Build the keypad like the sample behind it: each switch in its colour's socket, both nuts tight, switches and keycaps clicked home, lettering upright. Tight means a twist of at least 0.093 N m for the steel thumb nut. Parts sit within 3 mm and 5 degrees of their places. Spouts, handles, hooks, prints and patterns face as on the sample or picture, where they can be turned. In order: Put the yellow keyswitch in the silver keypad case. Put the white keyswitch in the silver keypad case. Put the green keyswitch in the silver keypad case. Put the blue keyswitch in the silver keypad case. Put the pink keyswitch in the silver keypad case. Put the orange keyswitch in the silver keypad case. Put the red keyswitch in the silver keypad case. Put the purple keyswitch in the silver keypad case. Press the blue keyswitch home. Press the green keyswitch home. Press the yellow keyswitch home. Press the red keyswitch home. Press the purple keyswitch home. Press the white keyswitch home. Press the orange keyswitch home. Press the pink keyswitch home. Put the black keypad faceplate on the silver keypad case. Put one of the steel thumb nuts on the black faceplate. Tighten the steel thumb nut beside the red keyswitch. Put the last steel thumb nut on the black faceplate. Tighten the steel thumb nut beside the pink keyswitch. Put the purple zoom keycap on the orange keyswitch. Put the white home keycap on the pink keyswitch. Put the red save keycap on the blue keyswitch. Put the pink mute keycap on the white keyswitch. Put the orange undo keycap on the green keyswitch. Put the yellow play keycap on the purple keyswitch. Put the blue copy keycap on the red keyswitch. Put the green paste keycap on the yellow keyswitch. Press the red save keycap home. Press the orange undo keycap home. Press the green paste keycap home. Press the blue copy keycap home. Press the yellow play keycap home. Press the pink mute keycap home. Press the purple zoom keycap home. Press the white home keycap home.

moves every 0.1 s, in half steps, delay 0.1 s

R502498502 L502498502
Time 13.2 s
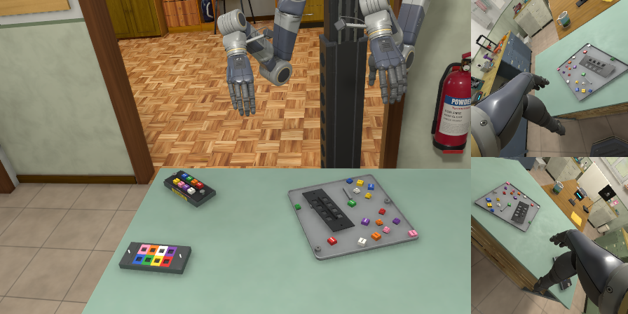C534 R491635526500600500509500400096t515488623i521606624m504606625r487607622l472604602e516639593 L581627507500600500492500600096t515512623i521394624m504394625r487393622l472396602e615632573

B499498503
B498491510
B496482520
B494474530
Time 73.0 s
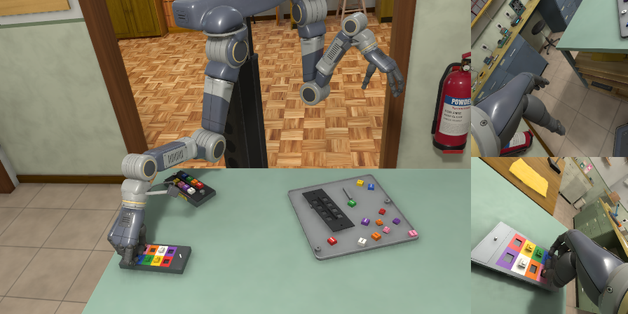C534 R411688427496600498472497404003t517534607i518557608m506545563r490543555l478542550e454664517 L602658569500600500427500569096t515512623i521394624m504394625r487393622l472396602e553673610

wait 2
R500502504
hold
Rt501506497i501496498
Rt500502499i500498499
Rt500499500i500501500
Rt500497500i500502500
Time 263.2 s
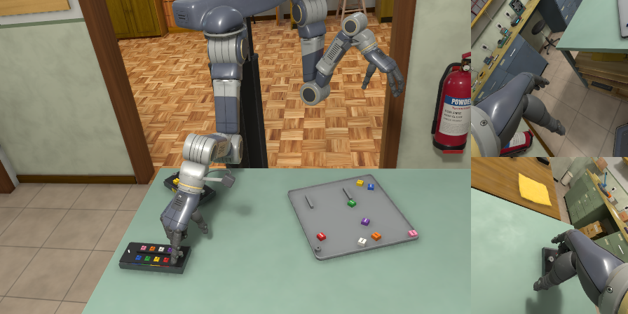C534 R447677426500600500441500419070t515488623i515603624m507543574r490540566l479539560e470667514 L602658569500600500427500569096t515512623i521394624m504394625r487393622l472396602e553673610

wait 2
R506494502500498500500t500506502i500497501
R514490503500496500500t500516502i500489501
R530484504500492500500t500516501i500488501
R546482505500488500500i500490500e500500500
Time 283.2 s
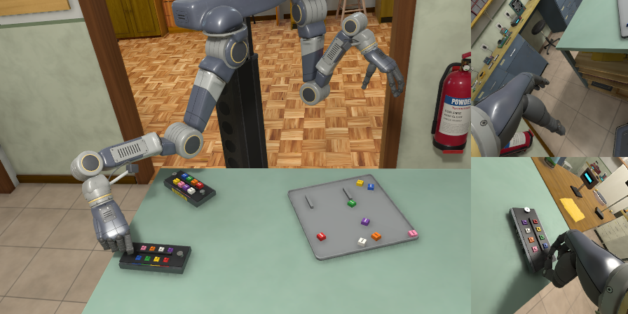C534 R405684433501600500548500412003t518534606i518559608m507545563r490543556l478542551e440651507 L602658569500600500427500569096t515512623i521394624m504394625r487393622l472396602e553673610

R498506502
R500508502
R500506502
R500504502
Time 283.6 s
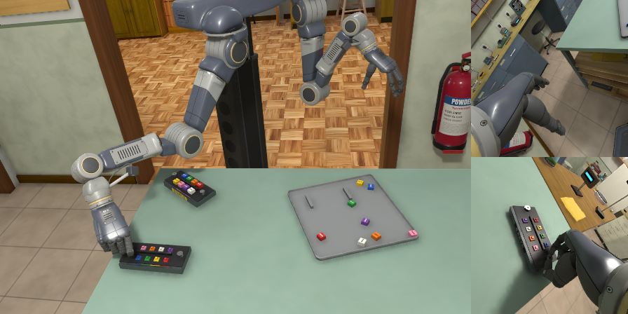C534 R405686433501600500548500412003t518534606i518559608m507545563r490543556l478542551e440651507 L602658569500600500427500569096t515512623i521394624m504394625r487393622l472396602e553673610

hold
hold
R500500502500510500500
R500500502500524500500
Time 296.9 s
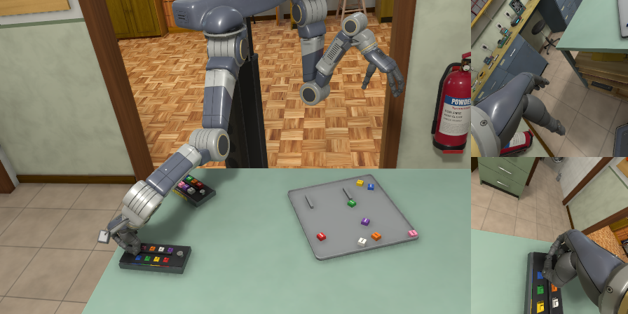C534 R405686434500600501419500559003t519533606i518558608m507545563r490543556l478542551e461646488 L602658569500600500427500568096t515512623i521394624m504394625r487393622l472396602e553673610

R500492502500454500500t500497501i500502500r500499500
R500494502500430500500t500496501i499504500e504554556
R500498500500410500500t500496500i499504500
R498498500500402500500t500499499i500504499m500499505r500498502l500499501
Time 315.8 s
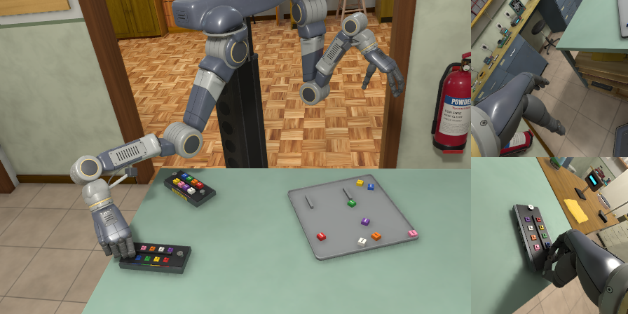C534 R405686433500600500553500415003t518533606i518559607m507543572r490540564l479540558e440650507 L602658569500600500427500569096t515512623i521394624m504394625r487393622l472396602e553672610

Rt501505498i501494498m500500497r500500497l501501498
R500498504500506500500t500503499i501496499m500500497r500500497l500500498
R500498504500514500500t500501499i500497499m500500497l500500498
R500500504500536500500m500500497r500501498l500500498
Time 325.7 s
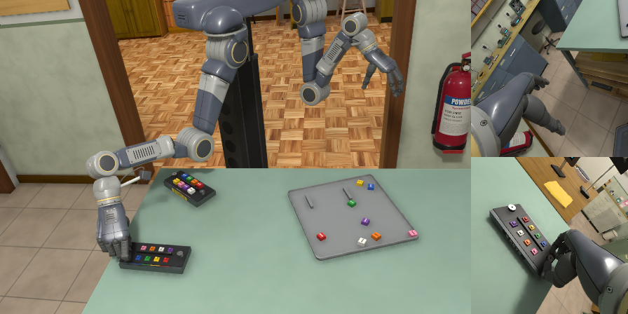C534 R405687433500600500519500402009t518530606i517565608m506543574r490540566l479539560e447658511 L602658569500600500427500568096t515512623i521394624m504394625r487393622l472396602e553673610

Ri501495500
Rt500498500i501495500
Rt500501499i500497499
Rt501508495i502491494m500500498r500500498l500501498
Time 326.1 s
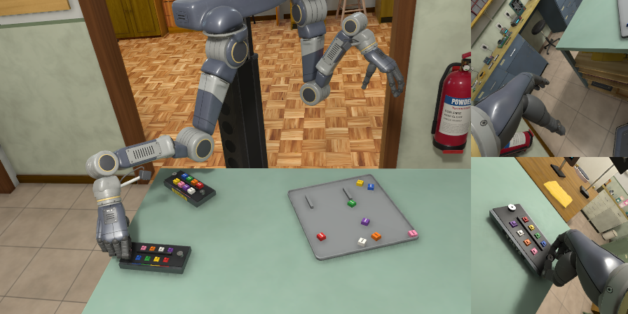C534 R405687433500600500519500402004t518532606i518558608m506543574r490540566l479539560e447658511 L602658569500600500427500569096t515512623i521394624m504394625r487393622l472396602e553673610

Rt502516491i503486490m500500497r500500497l501500497
R500498504t502517491i503485490m500500497
R500498504500504500500t501518491i503482489m500500497r500500497l501500497
R500498504500510500500m500500497r500500497
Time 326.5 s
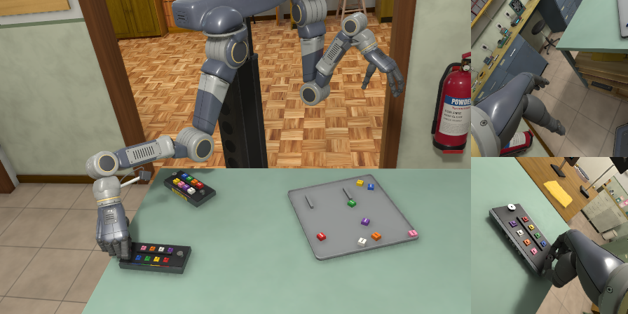C534 R404687433500600500518500402002t519534606i518559608m506543571r490540563l479539557e447658511 L602658569500600500427500569096t515512623i521394624m504394625r487393622l472396602e553673610

R500498504500526500500m500500497l500500498
R502500504500546500500i503482488m500500497r500500497l500500498
R502500504500560500500
R500500504502568500500m500500497r500501497l500501498
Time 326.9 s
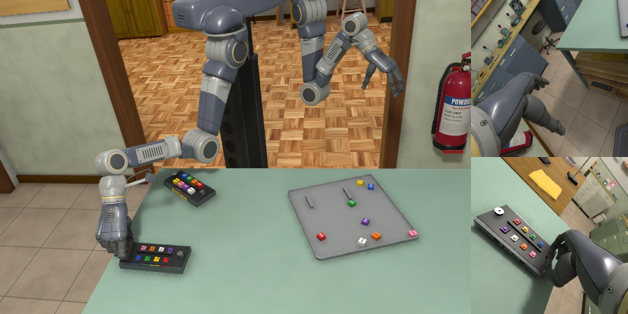C534 R404687433500600499486499401002t519534606i519559609m506543567r490540560l479539554e453662514 L602658569500600500427500568096t515512623i521394624m504394625r487393622l472396602e553673610

R500500504502572500500
R500500504500572500500m500500497r500501498l500501498
R502500504500570500500
R502500504500570500500
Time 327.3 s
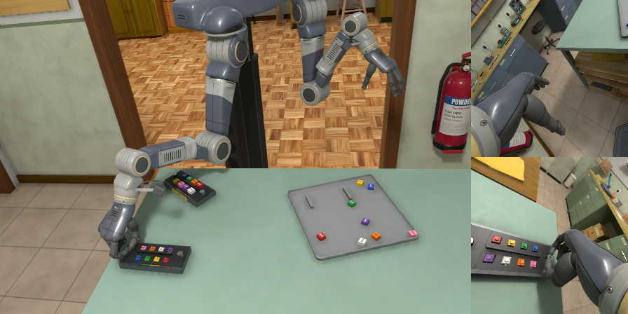C534 R404687434500600500437500422002t519534606i519559609m506543564r490541557l479541552e460665514 L602658569500600500427500569096t515512623i521394624m504394625r487393622l472396602e553673610

R502500504500570500500i504481487m500501499r499501499l500501499
R502498504500568500500
R502498504500554500500
R500498504502534500500m500501499r500502499
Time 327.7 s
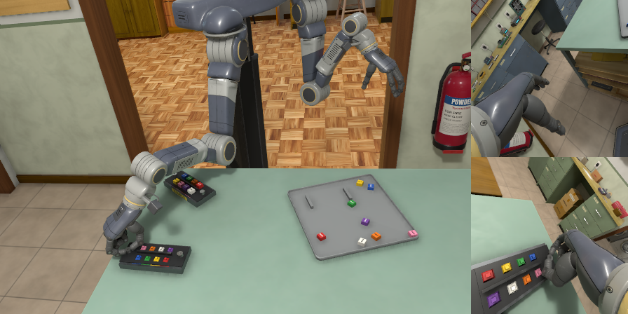C534 R405687434500600499408500460003t519534606i518559609m506544563r490542556l478541551e464664510 L602658569500600500427500569096t515512623i521394624m504394625r487393622l472396602e553673610

R500498504502518500500
hold
hold
R500496504500498500500t500513493i503485491
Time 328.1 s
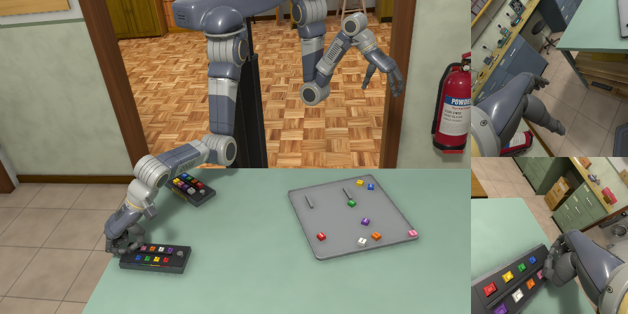C534 R405687434500600500405500468003t519534606i518559609m506545562r490543556l478542551e464663508 L602658569500600500427500568096t515512623i521394624m504394625r487393622l472396602e553673610

R500492504500494500500t500505498i501495497e492500505
R500490502500480500500t500499500i500501500
R500488502500460500500t500497500i499502499
R500492502498438500500t500496501i499504500
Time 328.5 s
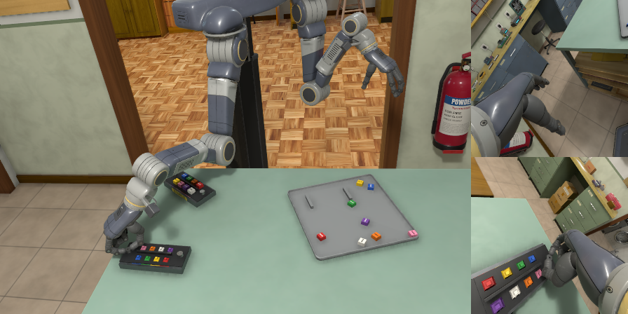C534 R405686434500600501412500453004t519534606i518560608m506545562r490543556l478542551e462663510 L602658569500600500427500569096t515512623i521394624m504394625r487393622l472396602e553673610

R500498502498420498500t500495500i499505500m500500501
R500498500500414500500t499498500m500499505r500500503l500499501
R498498500500412500500m500499506r500498506l500498505
R498500500500412500500t499500500i500501499m500500506r500497507l500499504
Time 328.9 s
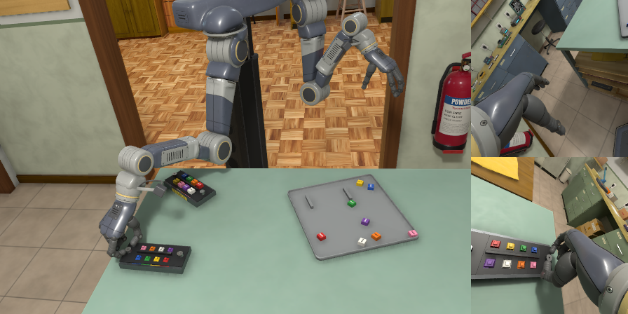C534 R405686434500600501465501406009t518530606i517564608m506544567r490542560l478540554e458664514 L602658569500600500427500569096t515512623i521394624m504394625r487393622l472396602e553673610

R498498500498414500500m500500506r500499504l501499506
R500500502498424498500m500500505r500500502
R500502502498440498500m500499504r500500502l501499504
R500504502500464500500m500500502l500500502
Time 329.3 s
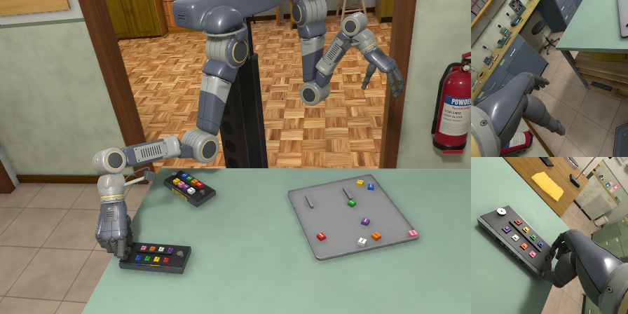C534 R405686433500600500512500401010t518530606i517565608m506544573r490541563l479539558e448658511 L602658569500600500427500569096t515512623i521394624m504394625r487393622l472396602e553673610

R500504502500484500500r500500502
Rm500500501r500500502
Rr500499501
Rr500499501
hold
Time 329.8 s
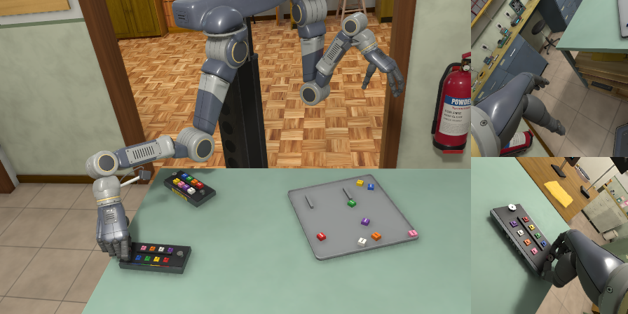C534 R405687433501600500519500402010t518529606i517565608m506543574r490540566l478539559e447657510 L602658569500600500427500569096t515512623i521394624m504394625r487393622l472396602e553673610

Rt500504500i501496500
Rt500505500i501495500
hold
Rt500499500i500495500
Rt500497499i500495500
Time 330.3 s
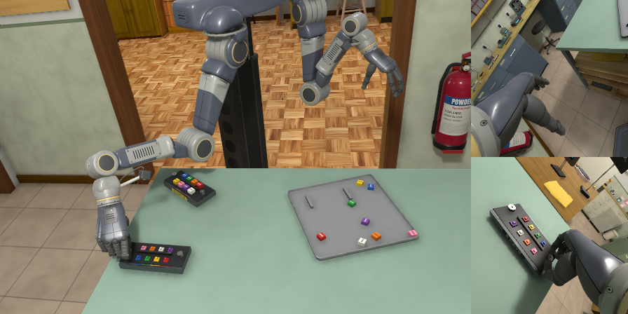C534 R405687433500600500519500402004t518533607i518560608m506543574r490540566l478539559e447657510 L602658569500600500427500569096t515512623i521394624m504394625r487393622l472396602e553673610

Rt500500499i500498499
Rt501509496i502492495m500500498r500500498l501500498
Rt502516493i503487491m500500497r500500497
R500498504500502500500t502517491i503485490m500500497l501500497
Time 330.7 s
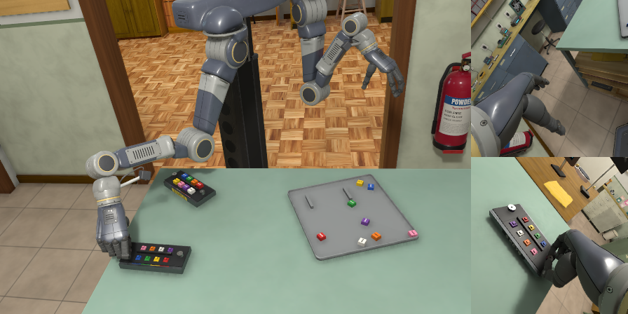C534 R405687433500600500519500402003t518533606i519559608m506543573r490540564l479539558e447657510 L602658569500600500427500569096t515512623i521394624m504394625r487393622l472396602e553673610

R500498504500508500500t501514494i503486492m500500497r500500497
R500498504500516500500t500510495i502488494m500500497r500500497l501500498
R500498504500536500500t499509496i502489494m500500497l500500498e519518517
R500500504500554502500t499507497i502491495m500500497r500500497l500500498
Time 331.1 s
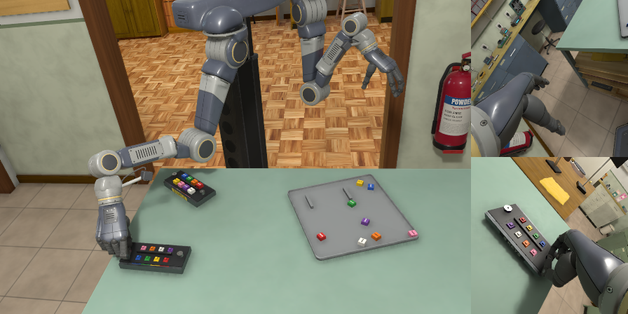C534 R404687433500600500504500400002t519534606i518559608m507544569r490540561l479539555e450660512 L602658569500600500427500569096t515512623i521394624m504394625r487393622l472396602e553673610

R500500504500564500500t499509496i502489494m500500497l500500498
R500500504500570500500t500511494i502487492m500500497r500501497l500501498
R500500504500572500500t501512493i503486491m500500497l500501498
R500500504500572500500t501514492i503484490r500501498l500501498
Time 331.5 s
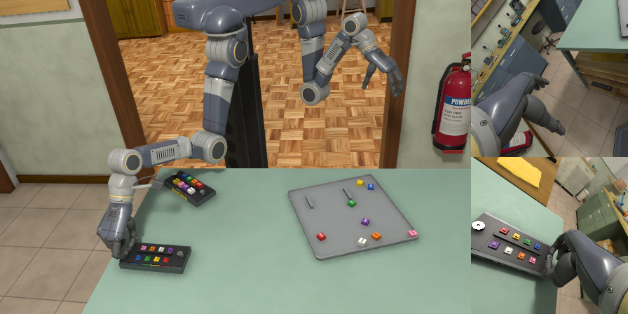C534 R404687433500600500454500411002t518534606i518559608m507544565r490541558l479540553e458664514 L602658569500600500427500569096t515512623i521394624m504394625r487393622l472396602e553673610

R500500504500570500500t501516491i504483489m500501498
R500500504500570500500t501517490i503482488r499501499l500501499
R502500504500568500500m500501499
R500500504500562500500r499501499
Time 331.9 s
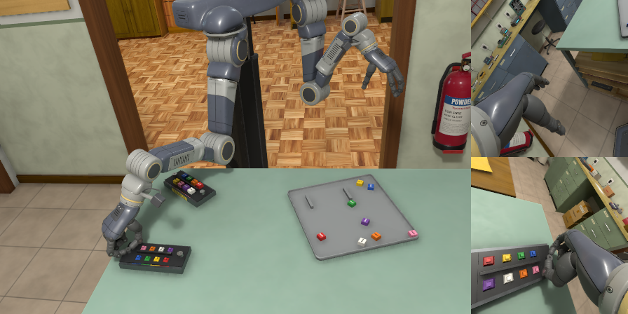C534 R404687434500600500412500452003t518534606i519559608m507545563r490542557l478541551e463664512 L602658569500600500427500569096t515512623i521394624m504394625r487393622l472396602e553673610

R500500502500544500500
R500500502500524500500
R500500502500510500500t501515491i503483489r500502499
Rt500514492i502484490
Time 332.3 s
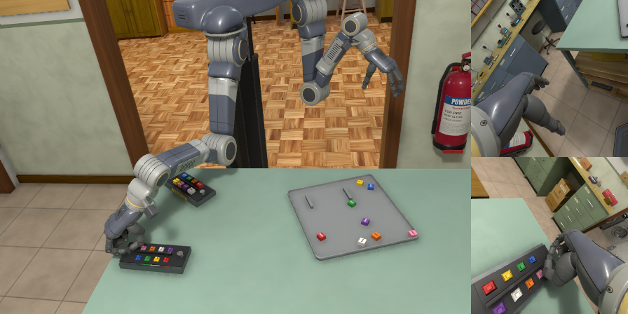C534 R405687434499600500405499467003t519534606i518559608m507545563r490543556l478542551e464663509 L602658569500600500427500569096t515512623i521394624m504394625r487393622l472396602e553673610

Rt500509495i502488493m500501499l500501499
Rt499508496i502490494
Rt500507497i501492495
R500496502t500502499i500497499m500499500l500499500
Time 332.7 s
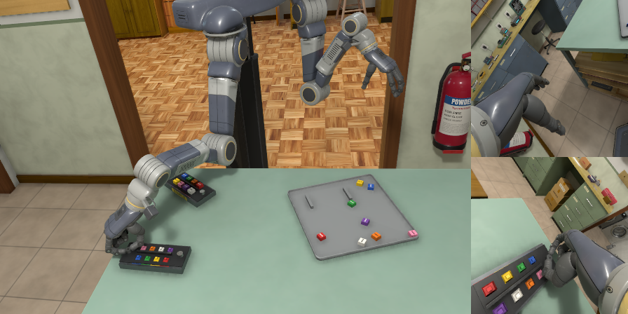C534 R404687434499600500406499467004t518534606i519559608m507546562r490544555l478542550e464663509 L602658569500600500427500569096t515512623i521394624m504394625r487393622l472396602e553673610

R500494502500496498500t500499500i500501500m500499501l500499501
R500492502500480500500t500498500i500502500
R500490502500460500500t500496502i499504500
R500494502500438500500t500496501i500504500e484508527
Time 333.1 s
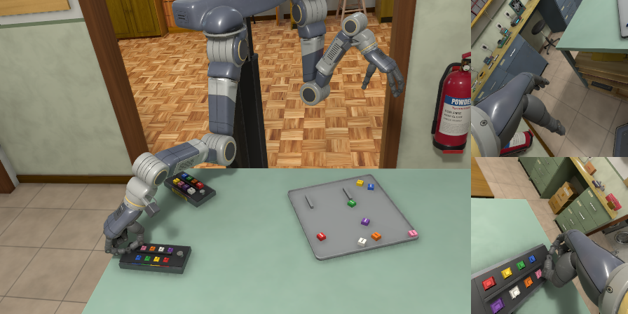C534 R405686434500600500412500453006t518532606i519561609m507545563r490544556l477542551e463663510 L602658569500600500427500569096t515512623i521394624m504394625r487393622l472396602e553673610

R500496502500422500500t500498500i500504500m500499503r500499502l501499502
R498498502500414500500i499502499m500499507r500498506
R498498500498412500500t499500499m500498507r500498504l501498506
R498498500498412498500m500500506r500498506l500500504
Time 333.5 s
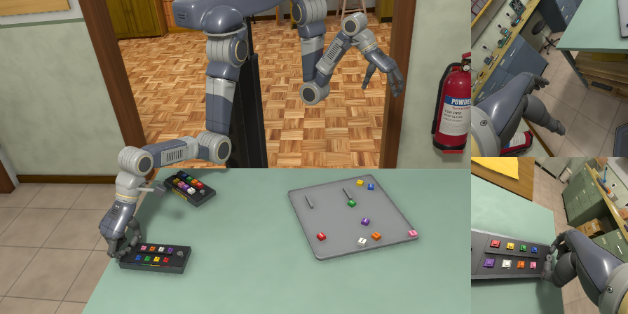C534 R405686433500600500457500410009t518530607i518564608m507543569r490542560l478540554e457664514 L602658569500600500427500569096t515512623i521394624m504394625r487393622l472396602e553672610

R500498500500414500500m500500505r500500503l500499503
R500500502500424500500r500501503l500500502
R500502502498440500500r500500502
R500504502498464500500l501500502
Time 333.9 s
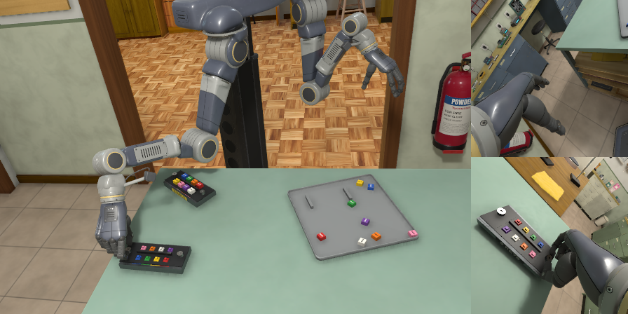C534 R404686433500600500512500401010t518529606i518564608m507543574r490542564l478540558e448658511 L602658569500600500427500569096t515512623i521394624m504394625r487393622l472396602e553672610

R500504504500484500500
Rr500499501
Rl500500501
Rr500500501
Rr500500501
Rt500504500i501496500
Rt500505500i501495500
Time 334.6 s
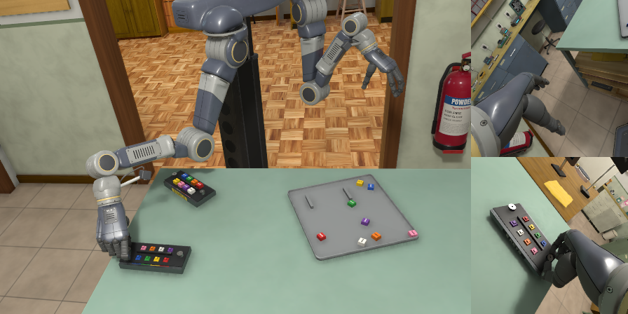C534 R404687433500600500519500402009t518530606i518564608m507543574r490540566l478539559e447657511 L602658569500600500427500569096t515512623i521394624m504394625r487393622l472396602e553672610

hold
Ri500495500
Rt500500499i500497499
Rt501507496i502491495m500500498r500500498l501500498
Rt502514492i503486490m500500497r500500497
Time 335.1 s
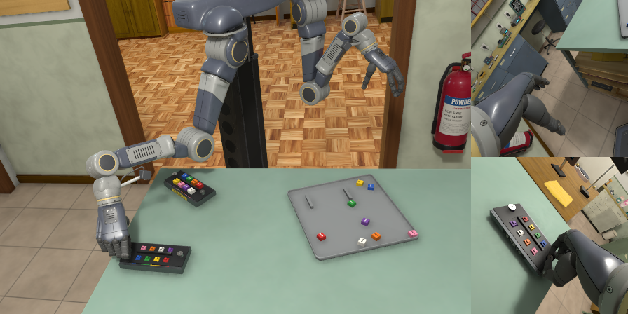C534 R405687433500600500519500402003t518533606i518560608m507543573r490540566l478539559e447657511 L602658569500600500427500569096t515512623i521394624m504394625r487393622l472396602e553672610

Rt502516491i503484489m500500497l501500497
Rt502517491i503482489m500500497r500500497
R502498502500506500500m500500497r500500497l501500498
R500498502500518500500t501513493i501485491m500500497l501500498
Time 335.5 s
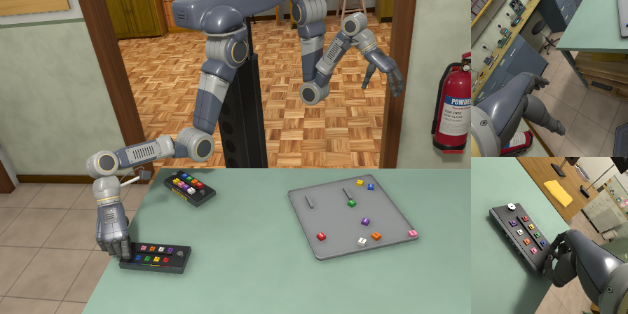C534 R404687433500600500517500402002t519534606i518559608m507543569r490540562l479539556e447658511 L602658569500600500427500569096t515512623i521394624m504394625r487393622l472396602e553672610

R500500504500536498500t500508496i502489494m500500497r500500497l500500498
R502500504500554500500i501490494m500500497l500500498
R502500504500566500500t501510495i499488493m500500497r500501497l500500498
R500500504500570500500t501512494i502487492m500500497r500501497l500501498
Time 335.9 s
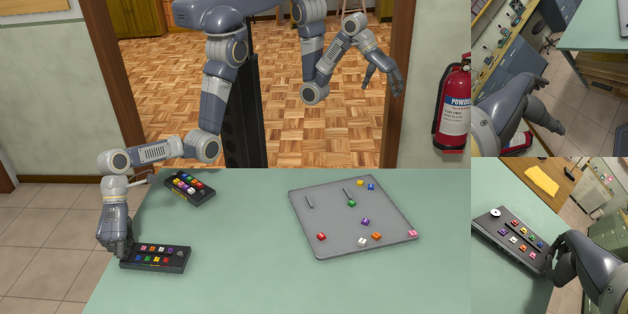C534 R404687433500600500480500402002t518534606i518559608m507543566r490540559l479540554e454662513 L602658569500600500427500568096t515512623i521394624m504394625r487393622l472396602e553672610

R500500504500572500500t501514493i503485491m500501498l500501498
R500500504500572500500t501515492i504483489m500501498r500501498
R500500504500572500500t501517491i504482488m500501499l500501499e522506497
R500500502500570502500m500501499r499501499
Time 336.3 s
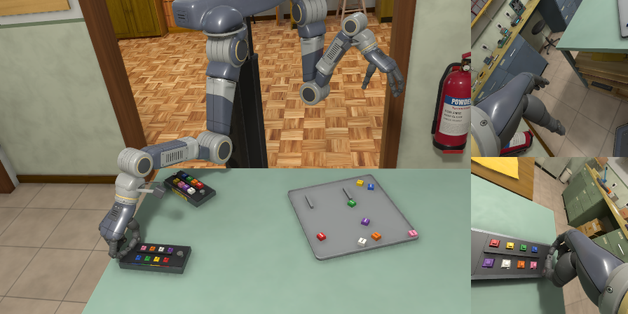C534 R404687434501600500432500427003t519534606i518559608m507544563r490541557l478541552e461664514 L602658569500600500427500569096t515512623i521394624m504394625r487393622l472396602e553673610

R500500502500568502500r499502499l500501499
R500500502500562500500
R500500502500544500500
R500500502500524500500
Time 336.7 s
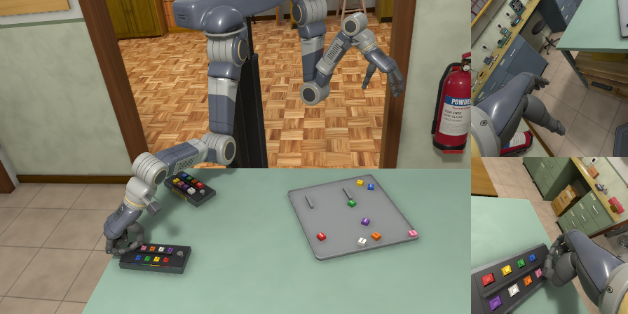C534 R405687434500600500407500463003t519534606i518559609m507545563r490543556l478542551e463663509 L602658569500600500427500569096t515512623i521394624m504394625r487393622l472396602e553673610

R500500502500510500500
hold
Rt500515492i504483489
Rt500517491i504482487
Rt500513493i503486491
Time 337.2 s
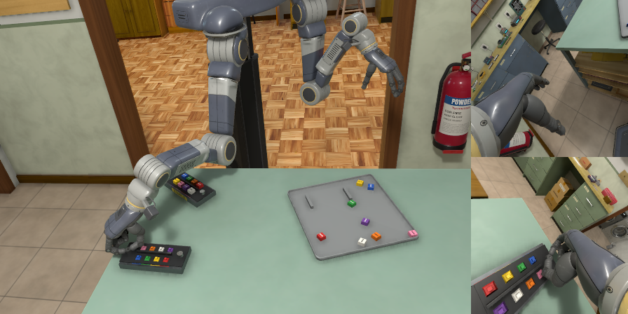C534 R405687434500600500406500467003t519534606i518559609m507545563r490543556l478542551e464663509 L602658569500600500427500569096t515512623i521394624m504394625r487393622l472396602e553673610

R500496502t500504498i501495497
R500494502500496500500t500499500i500501500
R500492500500480500500t500497500i499502500
R500490502500460500500t500496501i499504500
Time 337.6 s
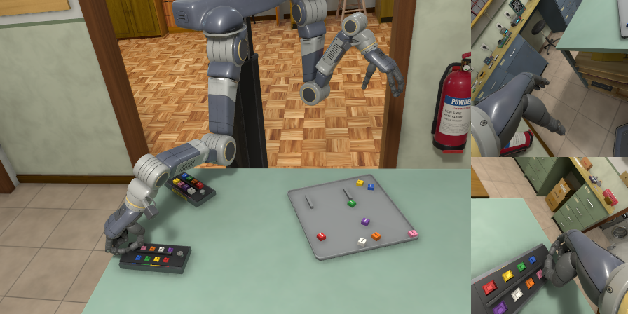C534 R405686434500600500408500461005t519533606i518560609m507545563r490543556l478542551e463663509 L602658569500600500427500569096t515512623i521394624m504394625r487393622l472396602e553673610

R500494502500438500500t500496500i499504500
R498498502500422500500t500498500i500504499m500499505r500498504l500498504
R498498502500414500500t499499500m500498507r500499504l500499503
R498498500498412498500m500499508r500498507l501498506e461494511
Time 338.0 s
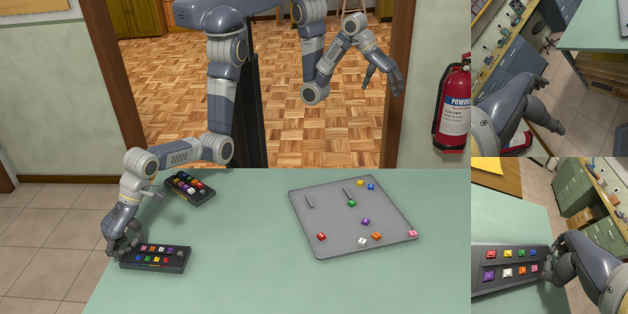C534 R405686434500600501442500418010t518530606i518565608m507544567r490541559l478540553e460664513 L602658569500600500427500568096t515512623i521394624m504394625r487393622l472396602e553673610

R498498500498412498500m500500506r500500504
R500498502500414500500m500500505r500500504l500500503
R500500502500424500500r500500502l500500502
R500502502498440500500r500500502
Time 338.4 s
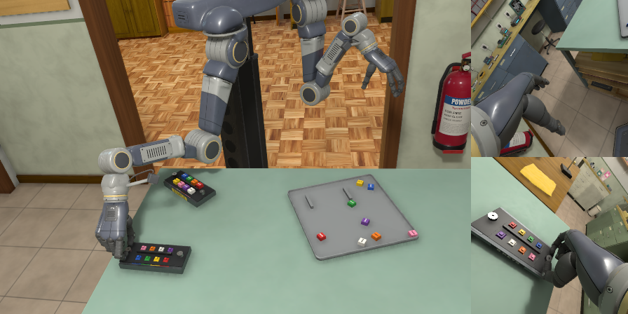C534 R404686433500600501502501400010t518529606i518565608m507543574r490541564l478540557e450660512 L602658569500600500427500569096t515512623i521394624m504394625r487393622l472396602e553673610

R500504502498464500500
R500504502500484500500r500500502l501500501
Rl501500501
Rr500499501
